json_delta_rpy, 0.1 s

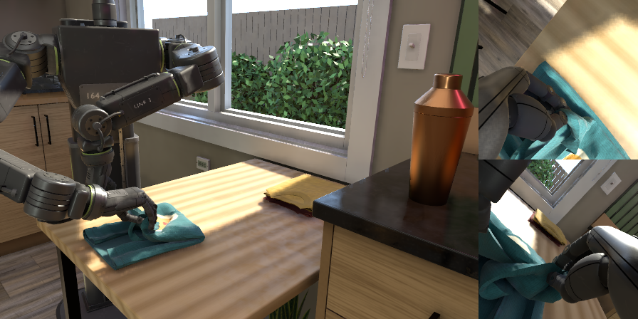R 523 -52 71, -6 50 -86, -11 86 50, 0, tips 16 41 101, 18 51 107, 4 46 105, -11 40 102, -23 41 92. L 399 -78 72, -10 67 -74, -10 73 67, 0, tips 16 -43 101, 20 -49 106, 6 -45 105, -11 -40 102, -23 -41 92. Base. Camera 1232 -254 421, -82 49 -28, 51 86 2

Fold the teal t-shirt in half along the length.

{"right": {"position": {"x": 0.4, "y": -2.2, "z": -4.4}, "rotation": {"roll": 0.2, "pitch": 0.0, "yaw": 0.1}}, "left": {"position": {"x": 0.2, "y": -1.8, "z": -4.5}, "rotation": {"roll": 0.5, "pitch": 0.1, "yaw": 0.0}}}
